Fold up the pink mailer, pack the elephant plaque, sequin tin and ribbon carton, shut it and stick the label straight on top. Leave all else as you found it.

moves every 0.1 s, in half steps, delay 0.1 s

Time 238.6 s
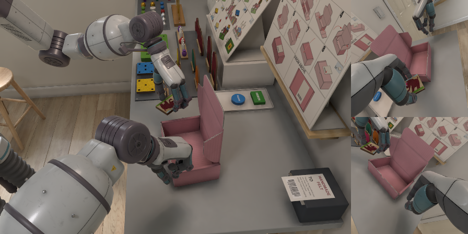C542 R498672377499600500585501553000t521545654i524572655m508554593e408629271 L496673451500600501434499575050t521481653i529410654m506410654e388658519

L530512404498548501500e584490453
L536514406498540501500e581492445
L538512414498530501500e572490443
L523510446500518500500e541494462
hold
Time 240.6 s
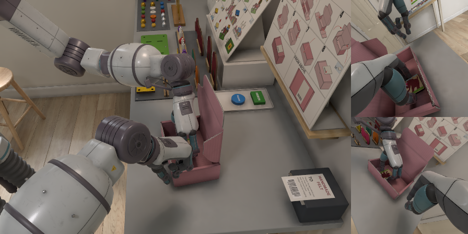C542 R498671376500600500585500553000t521545654i524572655m508554593e408628271 L506693423500600500471500596050t521481653i530411654m506410654e407658503

hold
hold
L502500499500500500500
hold
hold
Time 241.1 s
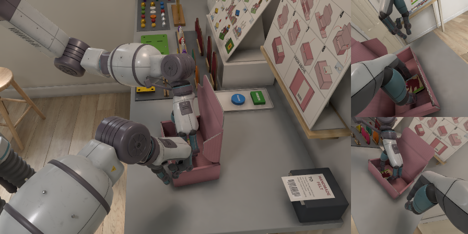C542 R498672377499600500585501553000t521545654i524572655m508554593e408629271 L506693423500600500471500596050t521481653i529411654m506410654e407658503

L501502502
hold
L500500500
hold
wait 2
Lt500487498i500507499m500504499
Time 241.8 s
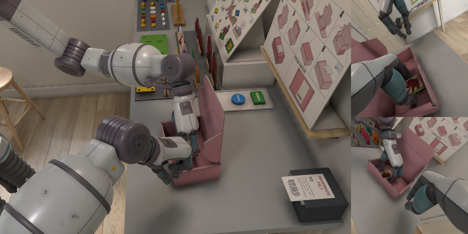C542 R498672376499600500585501553000t521545654i524572655m508554593e408628271 L506693423500600500471500596050t521481653i529410654m506410654e407658503

Lt500495500i500503500m500501500
Lt500501500i500499500m500499500
hold
Lt500501500i500499500m500499500
Li500499500m500499500
Lt500502500i500497500m500497500
Lt500506500i500491500m500492500
Lt501505500i500491500m500492500
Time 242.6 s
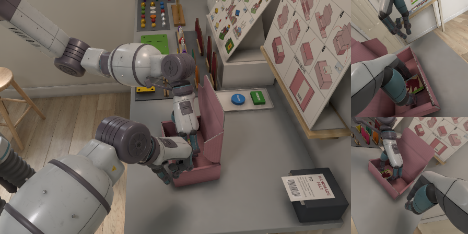C542 R498672376499600500585501553000t521545654i524572655m508554593e408628271 L506693423500600500471500596057t521484653i530407654m505407654e407658503

Lt501501500i500492500m500494500
L500498500t500498500i500497500
L498478501
L498454501t500498500i500501500
L498436501
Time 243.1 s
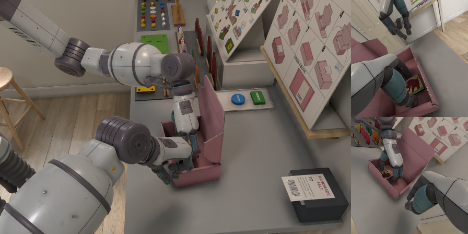C542 R498672376499600500585501553000t521545654i524572655m508554593e408628271 L506690423500600500471500596067t521486653i530398655m505399654e408657504

L496432502501500502500
L491438514501494502500
L484448529500486500500
L472462554498476501500
L464474572498468501500e438510545
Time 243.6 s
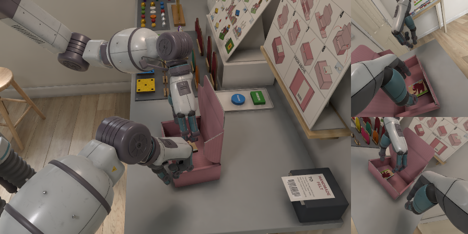C542 R498672376499600500585501553000t521545654i524572655m508554593e408628271 L504675426500600501466499594066t521485653i530399655m505399654e409655508

L461486584500460500500e424514545
L465492587501454502500e418512542
L473496589501450502500e420508537
L482498589500446500500e424508527
L495504582500446500500e440512514
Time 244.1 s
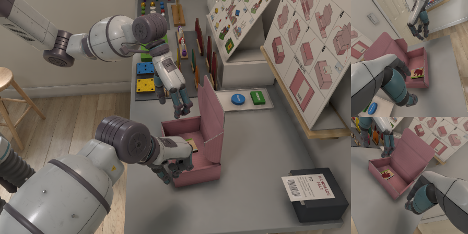C542 R498671377500600500585500553000t521545654i524572655m508554593e408628271 L495670448500600500433500575066t521485653i530399655m505399654e389658519

L512504573503448501500e462512498
L539506563503450501500e492512481
L558508553502452499500
L576512543502454499500
L586510538502458499500
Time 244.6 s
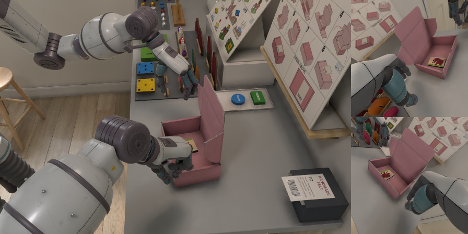C542 R498672376499600500585501553000t521545654i524572655m508554593e408629271 L501672467499600499406500535066t521485653i530399655m505399654e381661517

L590512536501464497500
L589514538502472495500t500499500i500501500m500501500
L589516538502480492500
L587518539502486492500i500501500
L585520540501490490500t500497500i500502500
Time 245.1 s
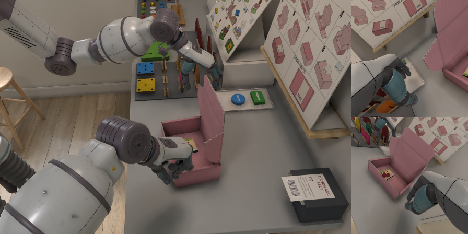C542 R498672376499600500585501553000t521545654i524572655m508554593e408629271 L527676479502600499400502504064t521485653i530400655m505400654e397660508

L584520539501494488500t500499500i500501500
L576522532501496490500t500498500i500502500m500501500
L566522521502496495500t500501500i501500500
L549520507t500501500
L537520496500500500500t500501500
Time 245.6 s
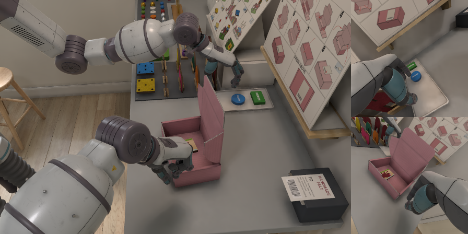C542 R498672377499600500585501553000t521545654i524572655m508554593e408629271 L546681488508600500400508498062t521483653i530401655m505401654e408657505

L527522490501500502500
L525518491501500502500i499500500
L518512495
hold
L503500501
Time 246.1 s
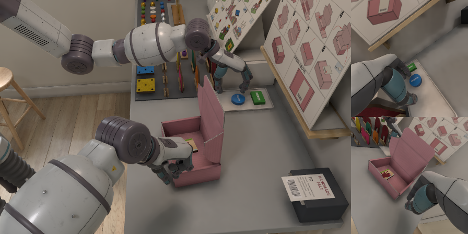C542 R498672376499600500585501553000t521545654i524572655m508554593e408629271 L552685486506600500400506498062t521484653i530401655m505401654e413655503

hold
hold
hold
L514504488501500502500
L524508478500500504500
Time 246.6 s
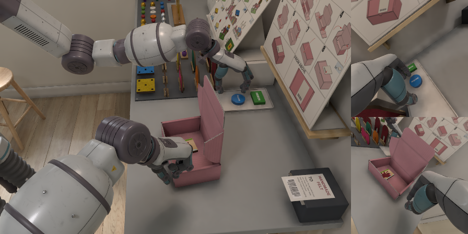C542 R498672377499600500585501553000t521545654i524572655m508554593e408629271 L554686486506600500400506498062t521484653i529401655m505401654e414655502

L523512476500500504500
L517518484499500507500
L510520493499500507500
L504520498499500507500
L500522500
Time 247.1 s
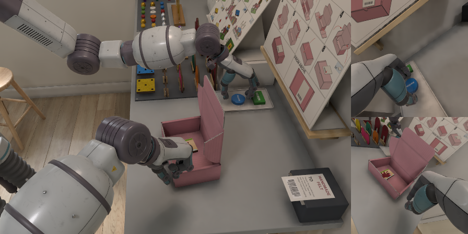C542 R498672376499600500585501553000t521545654i524572655m508554593e408629271 L558690482500600500400500498062t521484653i529401655m505401654e419653498

L502516499
L500510500
L500502500
hold
Lm501500501
L500502500
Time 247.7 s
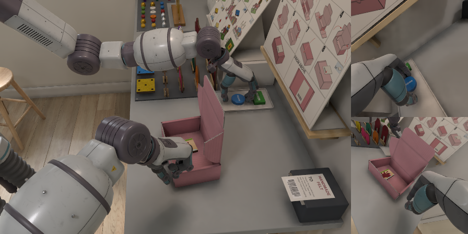C542 R498672376499600500585501553000t521545654i524572655m508554593e408629271 L558692482499600500400499498062t521484653i529401655m505401654e420653498

L500504500t500499500
L500506500m500499500
hold
hold
Lt500496500i500503500m500504500
Lt500495500i500505500
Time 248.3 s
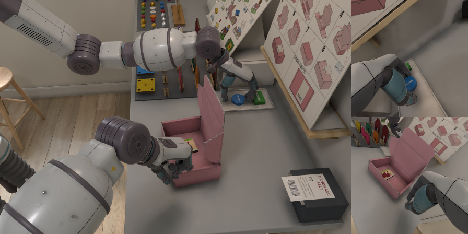C542 R498672376499600500585501553000t521545654i524572655m508554593e408629271 L558692482500600500400500498062t521484653i529401655m506401654e420653498

Lt500495500i500505500m500505500
Lt500495500i500505500m500504500
Li500505500m500504500
Lt500496500i500505500m500504501
Lt500495500i500505500m500504501
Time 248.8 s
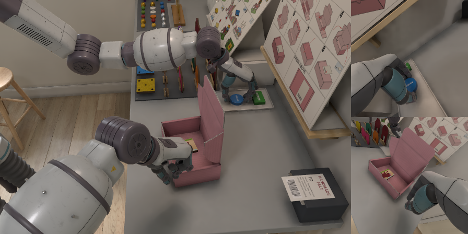C542 R498672376499600500585501553000t521545654i524572655m508554593e408629271 L558692482500600500400500498050t522478654i529409655m506407654e420653498

Lt500495500i500505500m500504500
Lt500500499i501500500m500505500
Lm500505500
Lt500501500m500505500
Lt500497500i500503500m500499500
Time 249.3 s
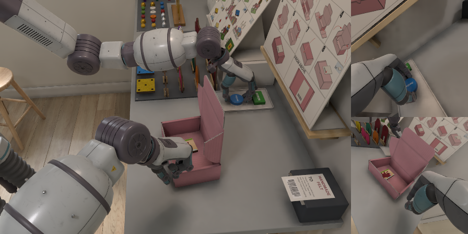C542 R498672376499600500585501553000t521545654i524572655m508554593e408629271 L558692482500600500400500498046t522478653i530410655m506412654e420653498

Lt500492499i499505499m500500499
Lt501488498i499507498m500501499
Lt501488499m500502500
Li500507499m500503500
L500496500
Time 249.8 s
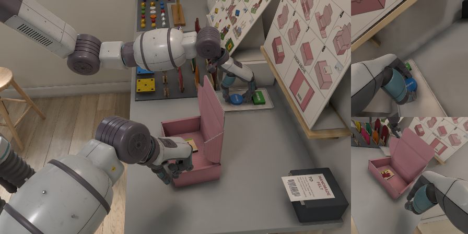C542 R498672376499600500585501553000t521545654i524572655m508554593e408629271 L558692482500600500400500498044t522476653i530412654m506411654e420653498

L500484500500500500500
L496468500501500497500
L488454499500500496500
L469456494500502496500
L443460487499506498500
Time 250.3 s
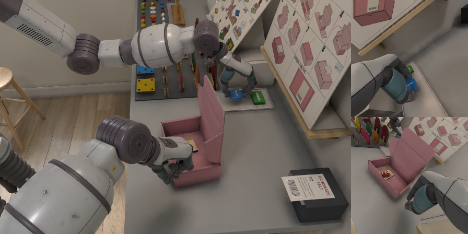C542 R498672376499600500585501553000t521545654i524572655m508554593e408628271 L556685482502600500400502498043t522475653i530411655m506411654e419653499

L422470483500508500500
L411474482499508503500
L404478479500510504500
L404478479500510504500
L405480476500514504500
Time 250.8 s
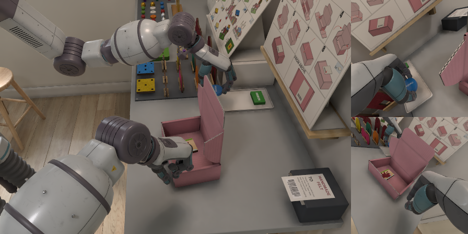C542 R498672376499600500585500553000t521545654i524572655m508554593e408628271 L534677477502600500400502506043t522475653i530412655m506411654e404659505

L406482473500520504500
L406486469500530504500
L407490466500538504500
L412492459497546504500
L420496452497554504500
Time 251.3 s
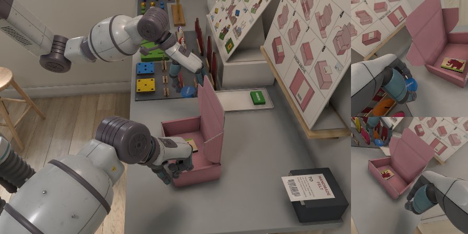C542 R498672376499600500585500553000t521545654i524572655m508554593e408628271 L508673469501600501405500531043t522475653i530412655m506411654e388661514

L437500443499558503500
L459502433499556503500e513488516
L482502421499556503500e541490496
L504504411499556503500e565490481
L521504404499556503500e580488468
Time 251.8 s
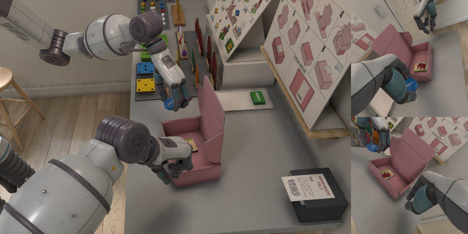C542 R498672377499600500585501553000t521545654i524572655m508554593e408629271 L496672451500600501433499574043t522475653i530412655m506411654e386658521

L529508402498552501500t500490498e587490455
L535510404498546501500e583490448
L537516405498538501500
L534510427498524501500
L515508465498510501500
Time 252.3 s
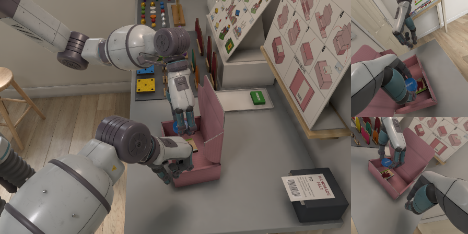C542 R498672376499600500585501553000t521545654i524572655m508554593e408628271 L505675424500600501470499596043t521475653i530412655m506411654e411654506

L503502494
hold
hold
hold
hold
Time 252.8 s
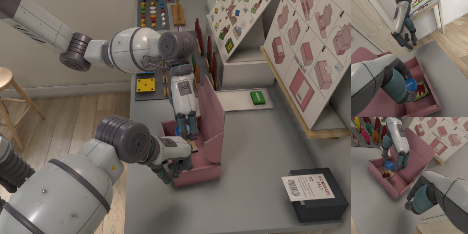C542 R498672377499600500585501553000t521545654i524572655m508554593e408628271 L505676424500600500471499596043t521475653i530412655m506411654e412655506

L502500499
hold
hold
L507520492
L513540486
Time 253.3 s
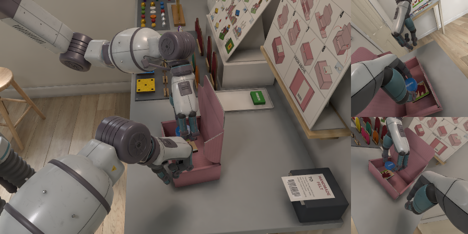C542 R498671377499600500585501553000t521545654i524572655m508554593e408628271 L506677423500600500471500596043t521475653i530412655m506411654e412655505

L508552489
L503550496
L500544500
L500534500
L500526500
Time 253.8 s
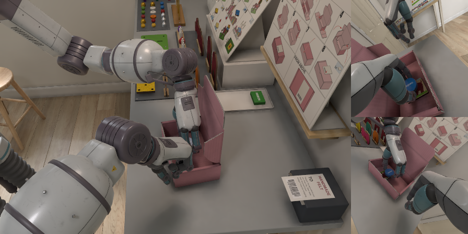C542 R498672377499600500585501553000t521545654i524572655m508554593e408628271 L507689421500600500471500596043t521475653i530412655m506411654e410657503

L500520500
L500510500
hold
hold
hold
L500500500
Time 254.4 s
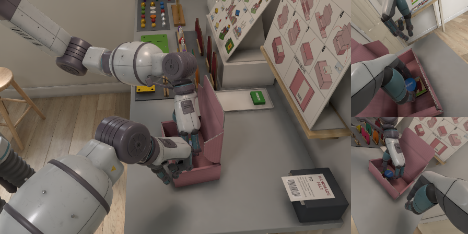C542 R498672376499600500585501553000t521545654i524572655m508554593e408628271 L507691421500600501471499596043t521475653i530412655m506411654e409657502

hold
hold
hold
Lt501491499i500506499
Lt501496500i500502500m500501500
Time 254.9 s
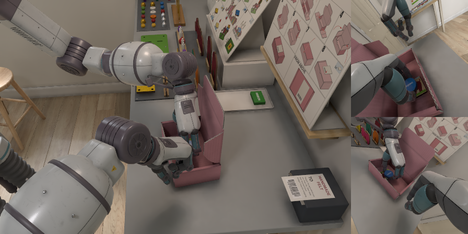C542 R498672376499600500585501553000t521545654i524572655m508554593e408628271 L507691421500600500471500596043t521475653i530412655m506411654e409657503

Lt500501500i500499500m500499500
hold
Lt500501500i500499500m500499500
Li500499500m500499500
Lt500502500i500498500m500497500
Lt500506500i500493500m500493500
Lt500507500i500491500m500492500
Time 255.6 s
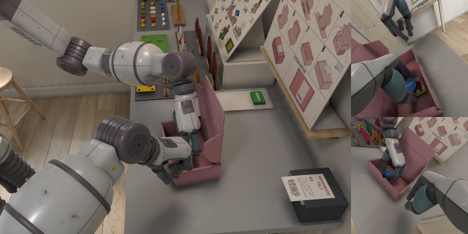C542 R498672376499600500585501553000t521545654i524572655m508554593e408628271 L507691421500600500471500596049t521478653i530409655m506408654e409657503

Lt500504500m500494500
hold
hold
Lt501500500
L500480500
L500454500
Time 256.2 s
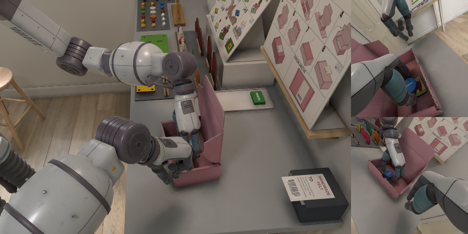C542 R498672376499600500585501553000t521545654i524572655m508554593e408629271 L507691421500600500471500596062t521484653i530401655m506401654e409657503

L499436503
L495434507500498500500
L487442523500490500500
L476456545501480502500
L464472565499470503500
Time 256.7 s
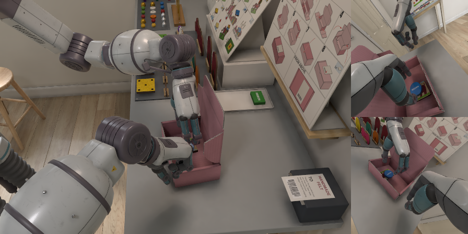C542 R498672376499600500585501553000t521545654i524572655m508554593e408628271 L506675425500600501466499594062t521484653i530401655m506401654e409655508

L461478580500462500500e428512548
L463488588500456500500e417514545
L469494590500450500500e417512540
L478500589500448500500e421510531
L488502586500446500500
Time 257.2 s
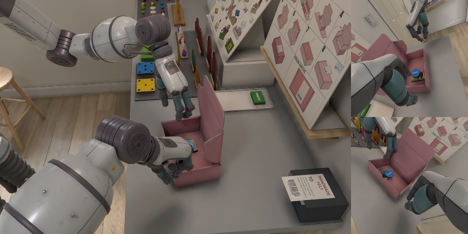C542 R498672377499600500585500553000t521545654i524572655m508554593e408628271 L496671447500600500432500573062t522484653i530401655m506401654e388658520

L508504578501448502500
L527508567503448501500
L551508557503450501500
L570508546502452499500
L584510539501456497500
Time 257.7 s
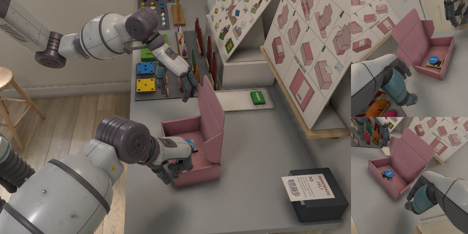C542 R498672377499600500585501553000t521545654i524572655m508554593e408628271 L503672466499600499406499534062t522484653i530401655m506401654e385661516

L591510533503462496500t500499500i500501500m500501500
L591512533502468495500t500497500i500502500
L591512533501474490500t500499500i500501500
L591514530502482487500t500497500i500502500m500501500
L591514530503488485500t500490499i499506499m500504499
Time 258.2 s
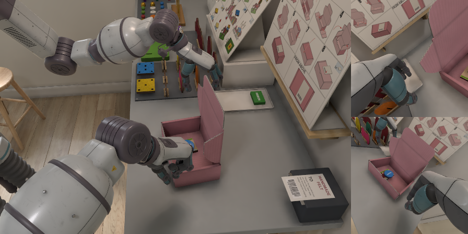C542 R498672376499600500585501553000t521545654i524572655m508554593e408628271 L527675475503600499400503503060t522482653i530402655m506402655e398660507

L590516528502492483500t500498500i500503500m500502500
L590516528502492483500t500494500i500504500m500503500
L590516528500492484500t500502500i500500501m500500501
L590514528500492484500t500499500i500501500
L583516523501492486500t500502500m500502500
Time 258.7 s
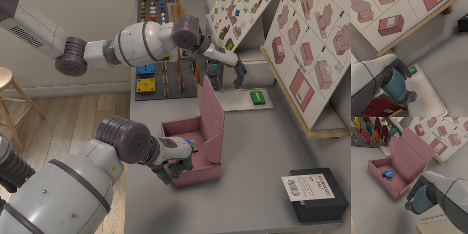C542 R498672376499600500585501553000t521545654i524572655m508554593e408628271 L551678484516599501401516494050t522476653i530406655m506405655e409657502

L575518516501494490500
L560520506
L547520499502498499500
L538520495502500504500
L535518493500500504500
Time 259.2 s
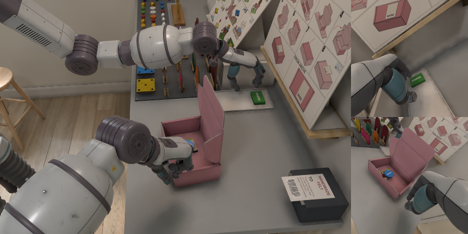C542 R498672376499600500585501553000t521545654i524572655m508554593e408628271 L567683488521598502403521490050t522477653i530407655m506407655e418653498

L525512496
L512508498
hold
hold
hold
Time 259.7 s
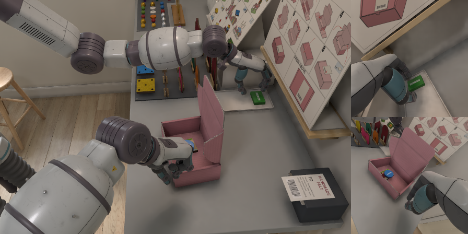C542 R498672376499600500585501553000t521545654i524572655m508554593e408628271 L572685487519598502402519490050t522477653i530407655m506407655e424650496

hold
L512504489500502504500
L521510480499502510500
L522514481497502515500
L515520490498500522500
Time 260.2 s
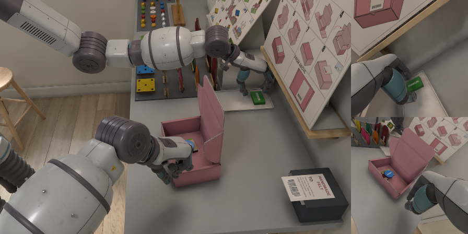C542 R498671377499600500585501553000t521545654i524572655m508554593e408628271 L575687484514599501401514491050t522477653i530407655m506407655e430647493

L508520498500500521500
L504520498498500517500
L497518499499500510500
L497512499
L496508500
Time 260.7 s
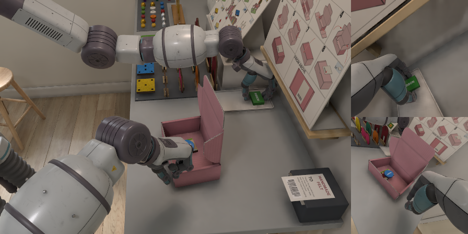C542 R498672377499600500585501553000t521545654i524572655m508554593e408628271 L576692483500600500400500491050t522477653i530407655m506407655e436642491

hold
hold
hold
L500482500
L500464500500502500500
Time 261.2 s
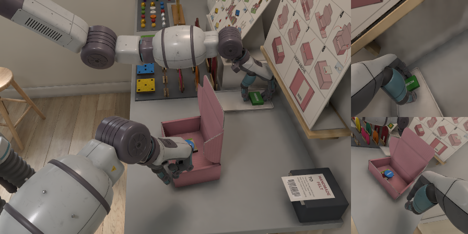C542 R498672376499600500585501553000t521545654i524572655m508554593e408628271 L575692483499600500400499491050t522477653i530407655m506407654e436642491

L503458501499512498500
L501470502499524498500
L497486504496538497500
L498496505495550496500
L500500509494556494500
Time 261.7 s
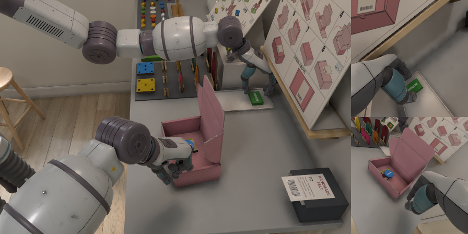C542 R498672376499600500585501553000t521545654i524572655m508554593e408628271 L575685483501600499401501513050t522477653i530407655m506407654e436640495

L501500506493556495500
L501500506493556495500
L502500504493556495500
L501500506493556495500
L500500504493556495500
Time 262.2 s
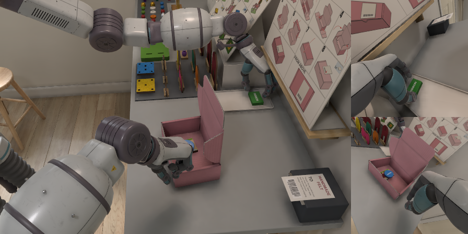C542 R498672376499600500585501553000t521545654i524572655m508554593e408628271 L575685484504600493421508561050t522477653i530407655m506407654e442631501

L500502504494548497500
L502500504495538498500
L503502505496532500500
L505502504495530503500
L501502502495526507500
